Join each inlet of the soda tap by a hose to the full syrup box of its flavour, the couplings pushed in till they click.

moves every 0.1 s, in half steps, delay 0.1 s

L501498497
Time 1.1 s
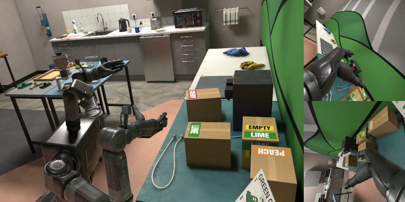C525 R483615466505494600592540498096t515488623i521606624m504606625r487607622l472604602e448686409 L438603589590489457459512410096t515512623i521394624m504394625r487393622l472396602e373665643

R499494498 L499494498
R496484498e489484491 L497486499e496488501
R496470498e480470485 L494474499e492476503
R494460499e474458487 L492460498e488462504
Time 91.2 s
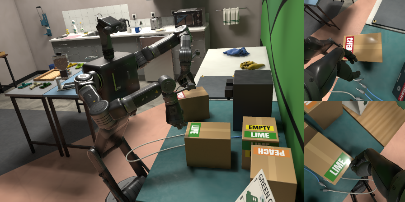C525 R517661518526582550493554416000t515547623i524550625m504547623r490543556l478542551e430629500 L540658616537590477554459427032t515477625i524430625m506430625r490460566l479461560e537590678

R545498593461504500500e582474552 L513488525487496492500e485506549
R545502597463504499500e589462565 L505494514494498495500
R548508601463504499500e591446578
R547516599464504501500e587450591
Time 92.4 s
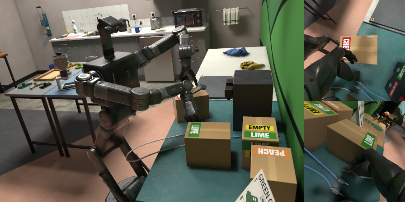C525 R539692557525596492487495401000t515547623i524550625m504547623r490543556l478542551e467633540 L543656620542586471554451431032t515477625i524430625m506430625r490460566l479461560e535592688

R497564495e490560521
R493544486e487544506
R491528477499500498500
R491512472
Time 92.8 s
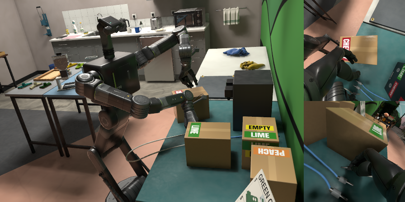C525 R539705555525596489487492401000t515547623i524550625m504547623r490543556l478542551e465646544 L543656620542586471554451431032t515477625i524430625m506430625r490460566l479461560e535592689

R491500472
R491496472
R489498464
R488496455
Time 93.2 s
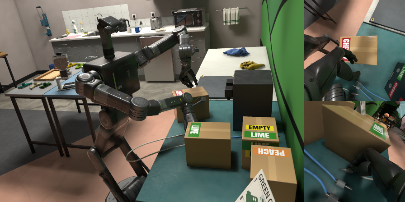C525 R538706552525596488488491401000t515547623i524550625m505544622r490543556l478542551e463648541 L543656621542586471554451431032t515477625i524430625m506430625r490460566l479461560e535592689

R488496450
R489496445
R492498450m500498498
R494498460t502519491
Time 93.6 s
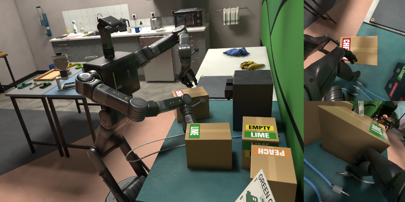C525 R536706547526596486487489402000t516547623i524551625m505540620r490543556l478542551e461648537 L542656621542586471554451431032t515477625i524430625m506430625r490460566l479461560e535591688

hold
hold
hold
hold
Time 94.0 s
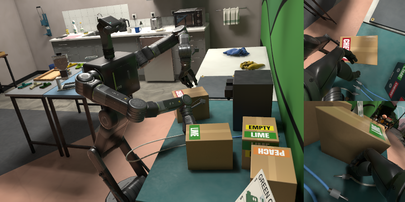C525 R536706546526596486486489402000t515548622i524551625m505540620r490543556l478542551e461648536 L543656621542586471554451431032t515477625i524430625m506430625r490460566l479461560e535591688

hold
L501498494
L503498493
hold
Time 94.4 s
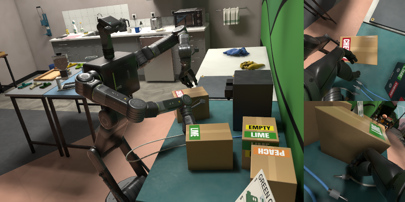C525 R535706546526596486486489402000t515548622i524551625m505540620r490543556l478542551e461648536 L543656620542586471554451431032t515477625i524430625m506430625r490460566l479461560e535591688

hold
R502498496506496501500
R504496509506492501500t502511494i497492496m501503501r500499501l500500501
R499494513508484502500t501495500i499504499m501515504r500499502l501499504
R491494511508480502500t500478502i500518501m502526505r500496506l501498507
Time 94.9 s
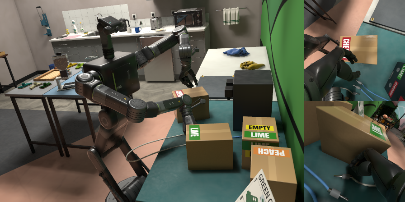C525 R536706546526596487488490401000t516549622i525552626m505541620r490543556l478542551e461648536 L543656620542586471554451431032t515477625i524430625m506430625r490460566l479461560e535591688

R485494506507478500500t499475503i500515500m501526505r500498506l500499504
R483492500504478499500t498478503i500513500m501526505e482490464
R482490491502480499500m501524503r500500502l500500502e481486462
R481490486502482499500m501523502r500500502
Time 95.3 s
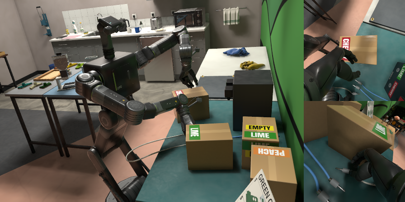C525 R534706550526596496504495400022t516526624i524568626m506559623r490540562l478540557e458647531 L543656620542586471554451431032t515477625i524430625m506430625r490460566l479461560e535592688

R483492483503486501500m500521501r500500502
R486492480503490501500m500520501r500500502
R491492480500494500500r500500502l501499501
Rm499517500
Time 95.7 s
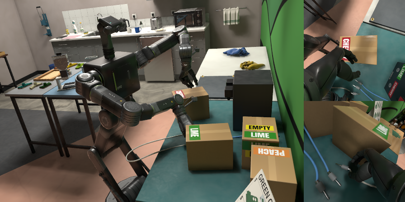C525 R532705552527596502517497401032t515523625i524570625m507569625r490540565l478540559e455646526 L543656620542586471554451431032t515477625i524430625m506430625r490460566l479461560e535591688

Rm499515500
hold
hold
Rm499511500
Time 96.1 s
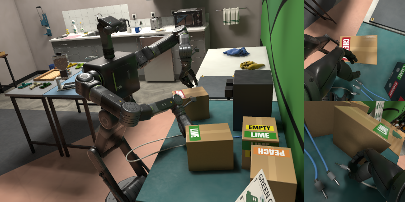C525 R531705551527596502518497402034t515523625i524570625m506574625r490540566l479539560e454646525 L543656620542586471554451431032t515477625i524430625m506430625r490460566l479461560e535591688

R499496481
R515504483497502499500m499510501
R527516483496502498500
R532532483496502498500m501509501
R526540485m501507500
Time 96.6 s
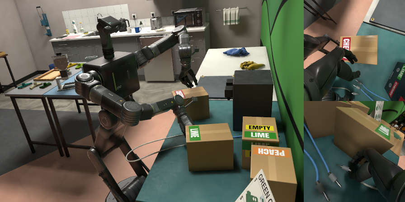C525 R534706551528596500517495402035t515523625i524570625m505575626r490540566l479539560e456647528 L543656620542586471554451431032t515477625i524430625m506430625r490460566l479461560e535591688

R514536485m501505500
R504528485m500503500
Rm500502500
Rt500503500i499497500m499500500
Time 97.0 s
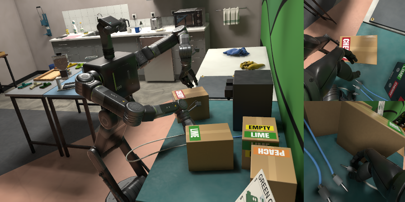C525 R538713551528596498517493402035t515523625i524570625m507576626r490540566l479539560e457650532 L543656620542586471554451431032t515477625i524430625m506430625r490460566l479461560e535591688

Rt500505500i499495500m499495500
Rt500505500i500495500m499494499
R498502489t500505500i500495500m499494500
Rt500504500i500495500m500495500
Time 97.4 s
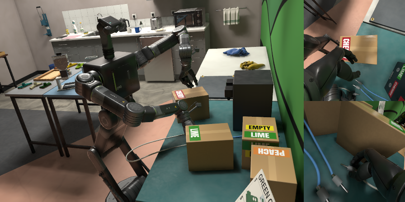C525 R538714550528596498517493402025t515527625i523566625m507569625r490540566l479539560e457650532 L543656620542586471554451431032t515477625i524430625m506430625r490460566l479461560e535591688

Rt500504500i500495500m500495500
Rt500504500i500495500m500495500
R497498499500500500500t499505500i500495500m500495500
Rt499500500i500499500m500495500
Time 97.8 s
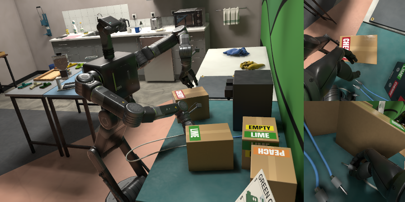C525 R538714549528596499517494402015t516531625i524561626m506562625r490540566l479539560e457650532 L543656620542586471554451431032t515477625i524430625m506430625r490460566l479461560e535592688

Rt500505498i499497499m500498499
Rt501515495i499493497m500495497r500500498l500501498
Rt502524491i498489496m499492495r500500497l500500497
Rt502526490i498487495m499489495
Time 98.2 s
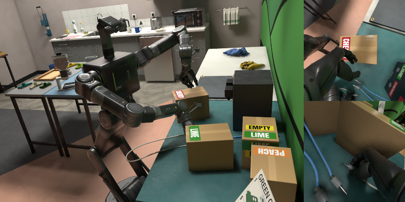C525 R538714549527596498517493402013t515532624i524559626m507560625r490540566l479539559e457650532 L543656620542586471554451431032t515477625i524430625m506430625r490460566l479461560e535592688

R497494502r500500497l501500497
R498478511500498500500t503524491r500500497e506486498
R501456519l501501498e511474498
R504428517502498499500r500500497l500500498e513462494
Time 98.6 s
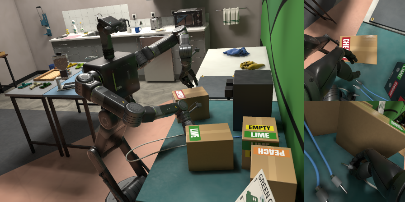C525 R538711550527596499518494402011t515533624i524559625m506560625r490540561l479539555e458648531 L543656620542586471554451431032t515477625i524430625m506430625r490460566l479461560e535592688

R507406507
R512394499r500501497l500500498
R514390495501504502500
R514392485501512502500e521442505
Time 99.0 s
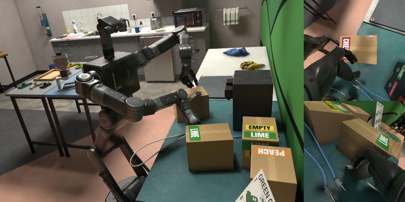C525 R540695552528596499518494402011t515533624i524559625m506560625r491540559l479540553e459641529 L543656620542586471554451431032t515477625i524430625m506430625r490460566l479461560e535592688

R515394475498518501500r499501499l500501499e517442507
R517402464498524501500e519434514
R516412453500532500500e521430520
R508438441500536500500r500501499l500501499e513450515
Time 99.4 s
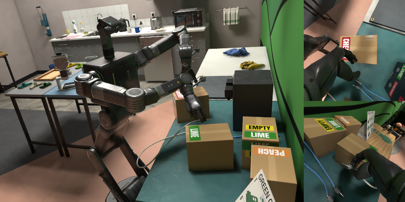C525 R544673547527596496506494400011t515533624i524559625m506560625r490541557l479541552e463628531 L543656620542586471554451431032t515477625i524430625m506430625r490460566l479461560e535592688

R501468434500538500500
R497490429500538500500
R496498427499538498500
R494502429499538498500
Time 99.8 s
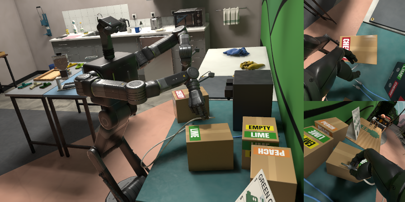C525 R545665533525596489479495402011t515533624i524559625m506560625r490542556l478542551e465622533 L543656620542586471554451431032t515477625i524430625m506430625r490460566l479461560e535592688

R496500430500538500500
R497500436498534501500
R496504442497530499500 L499498498501500502500
R494512453499524498500 L504502488508500504500
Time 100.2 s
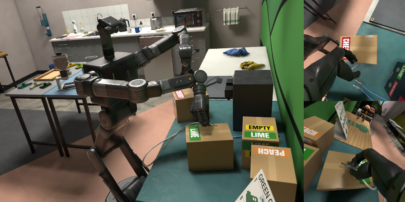C525 R545666519521596483454494411011t515533624i524559625m506560625r490542556l478542551e468622538 L543656620542586471554451431032t515477625i524430625m506430625r490460566l479461560e535592688

R494522463500520500500 L509506474516500506500
R497526478 L517512461524498510500
R497524492 L523516452530498511500
R496514498 L527520447534498513500
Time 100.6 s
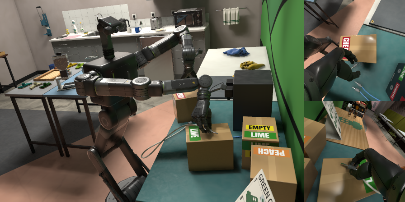C525 R544670511518596480442494419011t515533624i524559625m506560625r490542556l478542551e471623547 L546657616538591481556461427032t515477625i524430625m506430625r490460566l479461560e537590678

R496504501499500498500t504521493i498490497m500491496r500501499 L526526446534498513500
Rt504523492i498489496m500490495 L524550450531498513500
Rt504524491m499489495 L519576458524498510500
Rt503524491 L511596473512500504500e506554431
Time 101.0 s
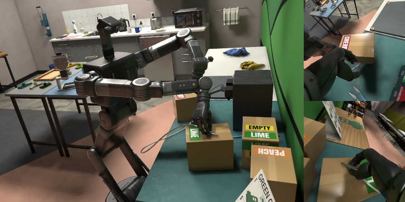C525 R544672511519596479442494419011t516533624i524559625m507560625r490543556l478542551e471624546 L551665605528596504560486421032t515477625i524430625m506430625r490460566l479461560e540593653

L501604484e505552458
L496606488e505558465
L495604482e502564460
L482588464500500500500e492558447
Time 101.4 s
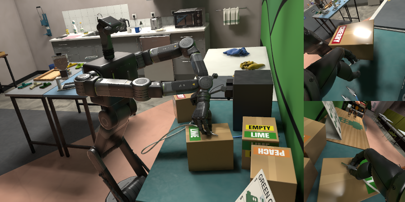C525 R544672511519596479442494419011t516533624i524558625m505559625r490543556l478542551e471624547 L552686601526596510560492421032t515477625i524430625m506430625r490460566l479461560e541605641

L471568447
L466542436
L467524438
L471512452
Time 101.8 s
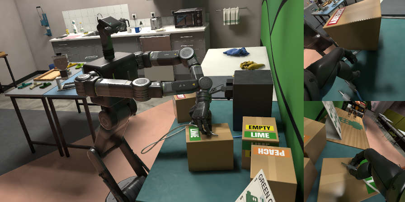C525 R544672511519596479442494419011t516533624i524558625m505559625r490543556l478542551e471624546 L548702591526596510560492421032t515477625i524430625m506430625r490460566l479461560e538616628

L478508464
L486504480
hold
L497498499
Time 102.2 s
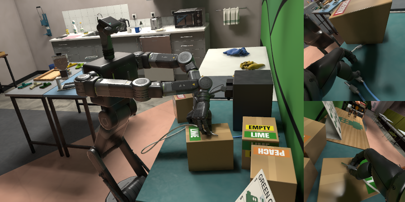C525 R544672511519596479442494419011t516533624i524558625m505559625r490543556l478542551e471624546 L543704584526596510561492421032t515477625i524430625m506430625r490460566l479461560e535619622

hold
hold
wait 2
L497496502
hold
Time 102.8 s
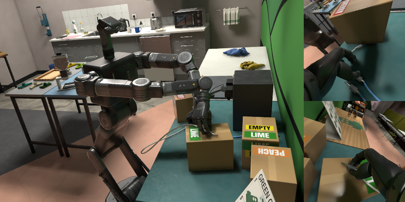C525 R544672511519596479442494419011t516533624i524558625m505559625r490543556l478542551e471624546 L543704584526596510560492421032t515477625i524430625m506430625r490460566l479461560e535619622

hold
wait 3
Rt502524491i497488496
hold
hold
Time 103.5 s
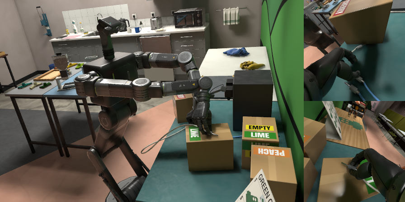C525 R544672511519596479442494419011t516533624i524559625m505559625r490543556l478542551e471624546 L543704584526596510560492421032t515477625i524430625m506430625r490460566l479461560e535619622

hold
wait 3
L483498514496498501500
L466500528491498501500
L451498546487496502500
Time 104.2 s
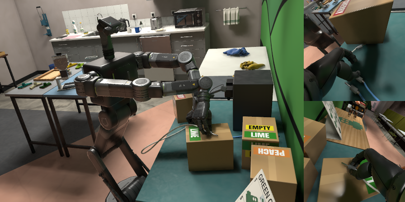C525 R544672511519596479442494419011t516533624i523559626m505559625r490543556l478542551e471624546 L542704585526596509561491421032t515477625i524430625m506430625r490460566l479461560e536619623

L443500554483494504500
L439504556483494504500
Rt501523491i498488495m500489494 L445512548488494504500
L463526531494496502500
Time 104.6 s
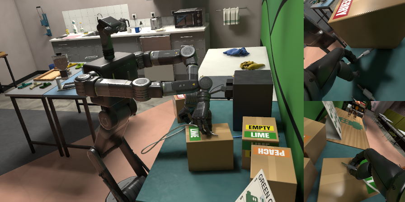C525 R544672511519596479442494419011t516533624i523559626m505559625r490543556l478542551e471624546 L531705595524597499563483425032t515477625i524430625m506430625r490460566l479461560e541614638

L480538516
L492534506e499518496
L496524501e498508494
L497512499
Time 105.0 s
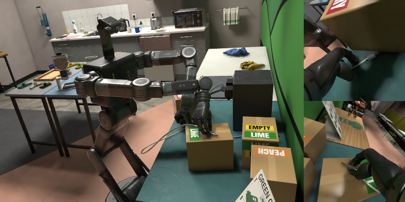C525 R544672511519596479442494419011t515533624i523558625m506559625r490543556l478542551e471624546 L526712600523597497565482426032t515477625i524430625m506430625r490460566l479461560e542618641

L499504498
L504500488500504500500
L508498473498508501500
L511498463500510500500
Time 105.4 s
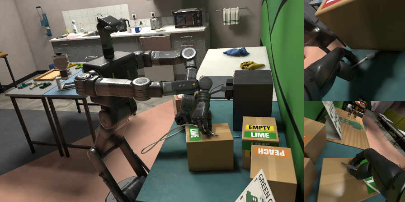C525 R544672511519596479442494419011t515533624i523558625m506559625r490543556l478542551e471624547 L527714599523597496564482425032t515477625i524430625m506430625r490460566l479461560e542618639

L511496463500510500500
L511496463500510500500
L512498465500510500500
L510498469500510500500
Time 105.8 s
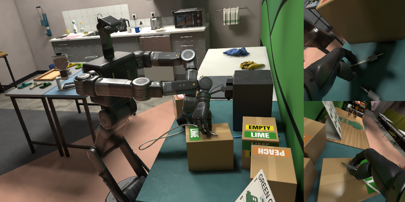C525 R544672511519596479442494419011t515533624i523558625m506559625r490543556l478542551e471624547 L529714591522597495559482421032t515477625i524430625m506430625r490460566l479461560e540620633

L507494475499508498500
L501478487
L501462497502502499500
L509460506510496500500
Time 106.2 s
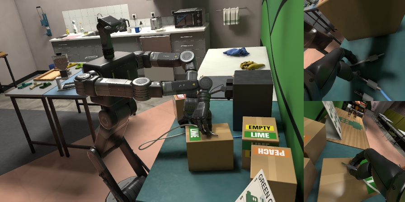C525 R544672511519596479442494419011t515533624i523558625m506559625r490543556l478542551e471624547 L531712586522597493554482418032t515477625i524430625m506430625r490460566l479461560e538620629

L520466508518492502500
L526480506522490504500
L528490505523490506500
L525496505522492504500
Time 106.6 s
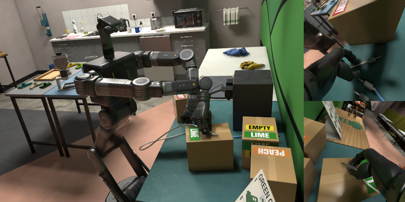C525 R544672511519596479442494419011t515533624i523558625m506559625r490543556l478542551e471624547 L535706588521598505558492419032t515477625i524430625m506430625r490460566l479461560e538618628

L519494504518494502500
L514496503513494501500
L508496502510496500500
L506498501
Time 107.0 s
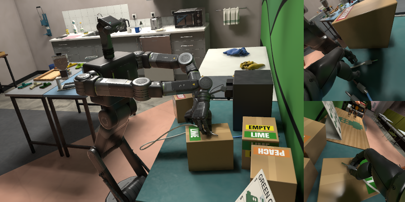C525 R544672511519596479442494419011t515533624i523558625m506559625r490543556l478542551e471624547 L540705589517597519562504422032t515477625i524430625m506430625r490460566l479461560e535621623

hold
L497498499500500500500
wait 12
Rt500524491i498489496
hold
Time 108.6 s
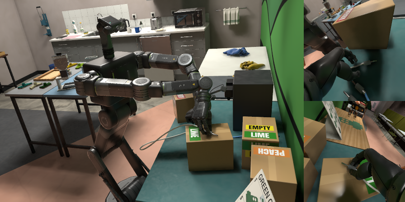C525 R544672511519596479442494419011t515533624i523558625m506559625r490543556l478542551e471624547 L541705589517596521563506423032t515477625i524430625m506430625r490460566l479461560e534622622

hold
hold
hold
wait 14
L505502511497504502500
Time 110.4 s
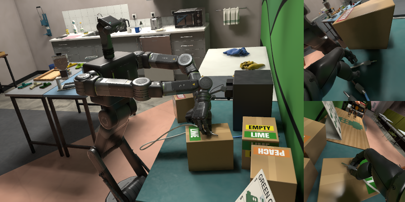C525 R544672511519596479442494419011t515533624i523558625m506559625r490543556l478542551e471624547 L541705589517596521563506423032t515477625i524430625m506430625r490460566l479461560e534622622

L513508525492508506500
L519512535487510509500
L522514538485512510500
L518522534487510509500
